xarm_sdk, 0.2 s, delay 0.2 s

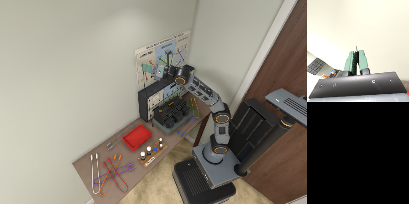R 514 -255 652, 81 -58 7, -49 -74 -46, 11. Base. Camera 688 397 1039, -23 -69 -68, -95 31 1
arm.set_servo_cartesian([513.8, -254.9, 652.1, -81.7, -62.3, -132.8])
arm.set_gripper_position(96)
base.move(0.0, 0.0, 0.0)

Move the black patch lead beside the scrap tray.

arm.set_servo_cartesian([555.5, -289.2, 619.8, -73.4, -63.5, -139.5])
arm.set_gripper_position(0)
